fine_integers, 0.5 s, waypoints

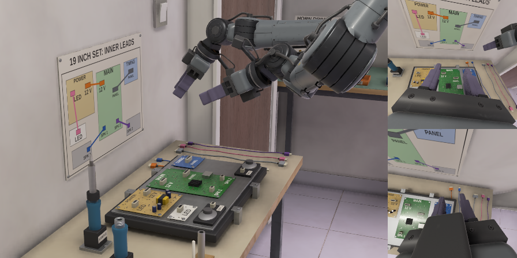R 673 -212 244, 58 3 -81, 22 -97 12, 36. L 516 17 295, 85 -23 -48, -27 -96 -1, 54. Base. Camera 169 1344 645, 27 -91 -30, -96 -28 0
67343,-21242,24409,29242,3819,9394,3601,51617,1652,29498,25669,-3619,15294,5400,0,0,0

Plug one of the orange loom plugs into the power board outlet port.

75269,-20350,24682,29981,1130,9985,3601,52090,2210,28785,27092,-1129,15001,5400,10,-7,0
